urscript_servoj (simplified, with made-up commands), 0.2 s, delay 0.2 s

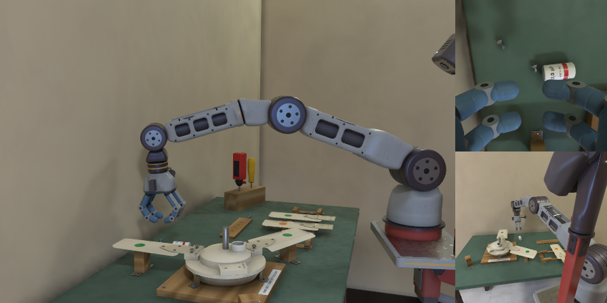R joints -10 63 43 -2 79 -158, 1035 119 889, -8 -5 -100, -98 20 6, 21, tips 18 -19 131, 18 19 131, -18 19 131, -18 -19 131. Torso joints 365. Base. Camera 702 1385 1264, 11 -99 -13, -99 -11 0
servoj([-0.1733, 1.0970, 0.7490, -0.0389, 1.3803, -2.7592])
rq_move(212)
set_thumb([0.018, -0.019, 0.131])
set_index([0.018, 0.019, 0.131])
set_middle([-0.018, 0.019, 0.131])
set_ring([-0.018, -0.019, 0.131])
set_torso([0.365])
set_base([0.000, 0.000, 0.0000])

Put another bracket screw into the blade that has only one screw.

servoj([-0.2029, 1.1520, 0.6574, -0.2144, 1.3723, -2.9141])
set_thumb([0.019, -0.019, 0.131])
set_base([0.000, 0.000, 0.0002])
